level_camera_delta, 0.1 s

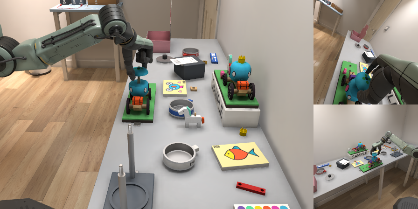R -65 397 956, 7 99 12, 48 -14 87, 39, tips 19 19 148, 19 99 150, 8 54 75, -13 51 67. Base. Camera 558, 0 49 87, 100 0 0

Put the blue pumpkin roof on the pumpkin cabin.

R500504499500500500485t500510499i501489499m500500500r500500500 B500500500
